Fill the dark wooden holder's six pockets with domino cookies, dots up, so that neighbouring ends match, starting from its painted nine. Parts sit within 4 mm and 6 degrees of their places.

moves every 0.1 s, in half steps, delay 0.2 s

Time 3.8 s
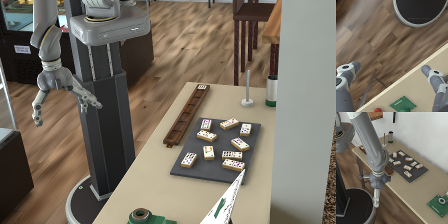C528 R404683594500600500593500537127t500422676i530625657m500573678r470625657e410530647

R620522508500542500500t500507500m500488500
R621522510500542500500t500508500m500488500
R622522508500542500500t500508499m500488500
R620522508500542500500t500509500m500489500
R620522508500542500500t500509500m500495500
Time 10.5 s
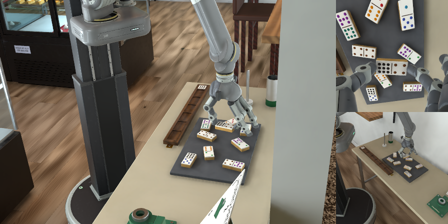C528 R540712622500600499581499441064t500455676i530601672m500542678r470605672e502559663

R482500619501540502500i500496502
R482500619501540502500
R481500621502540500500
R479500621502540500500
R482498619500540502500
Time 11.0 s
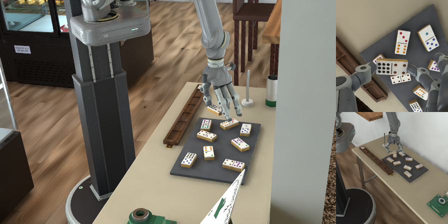C528 R536712651500600500555500416064t500455676i530595676m500542678r470604673e504553680

R482500619500540502500
R482500619502540500500
R482500619502540500500
R482500619500540500500
R481504621500540500500
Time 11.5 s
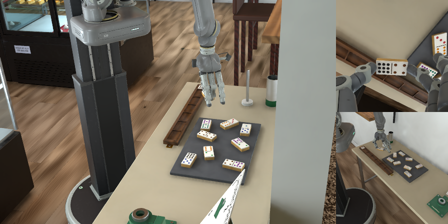C528 R530712688500600500514500401064t500455676i530594676m500542678r470605672e505548708

R481508621502540500500
R483518607500536500500
R485530591500532500500e493526583
R490536563500524500500e506532549
R496538532502514500500e519530507
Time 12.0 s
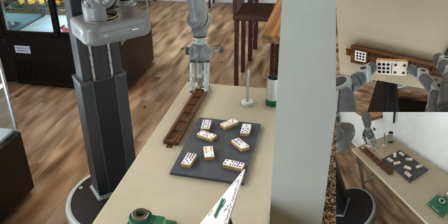C528 R525715719500600500477500403064t500455676i530594676m500542678r470605672e502551733

R500528508e520522485
R500512500e512508486
R500500500500500498500e504500491
Re501498494
Re501500496
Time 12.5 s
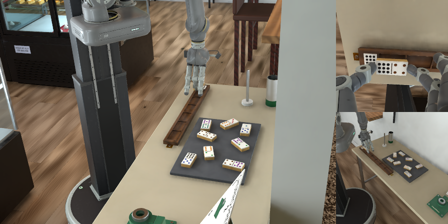C528 R524722726500600500468500405064t500455676i530594676m500542678r470605672e505556734

Re500500498
Re500500500
hold
R500502500
R500508500
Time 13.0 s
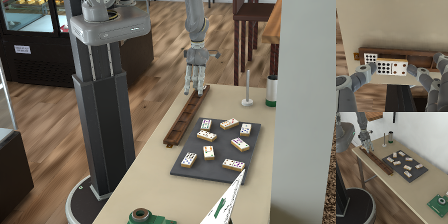C528 R524722726500600501468501405064t500455676i530594676m500542678r470605672e505556734

R500512500
R500510498498502500500
R500510498
R498510500
R498510500
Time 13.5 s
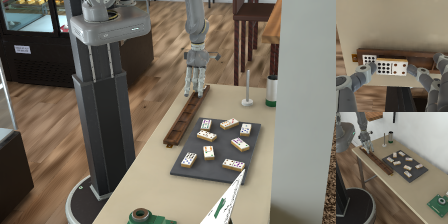C528 R524724726500600500467500405064t500455676i530594676m500542678r470605672e507558733

R500510500
R500512500
R500512500
R500510498
R500510500
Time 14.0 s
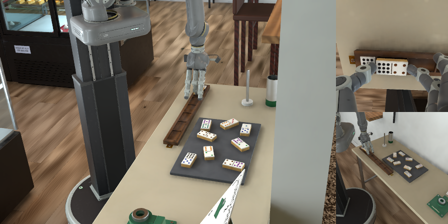C528 R524727726500600500467500405064t500455676i530594676m500542678r470605672e509560731

hold
hold
R500500500
hold
hold
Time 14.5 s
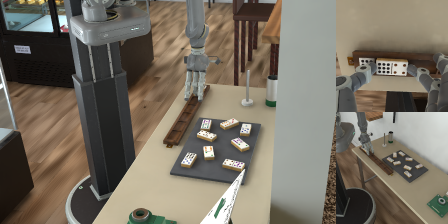C528 R524729726500600500467500406064t500455676i530594676m500542678r470605672e510562729

hold
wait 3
R500502500
R500502502
hold
hold
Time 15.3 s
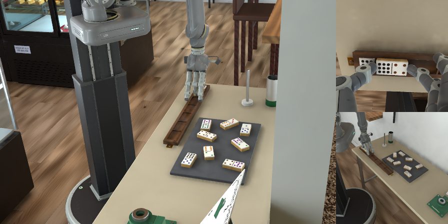C528 R524729726500600500467500405064t500455675i530594676m500543678r470605672e510562729

hold
Rt500505499m500492499r500502499
Rt500501500m500499500r500501500
Rt500498500m500501500
Rt500497500m500502500
Rt500496500m500503500
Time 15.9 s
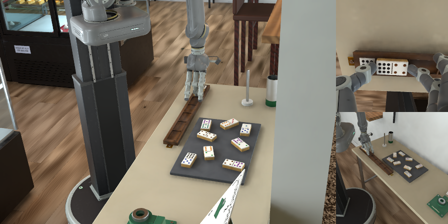C528 R524729726500600500467500406066t500455675i530594676m500544678r470606672e510562729

Rt500493500i500509496m500506500r500506496
Rt500492500i500519490m500505500r500512491
Rt500493501i500520488r500509494
Rt500494501i500516489r500513490
Ri500512491
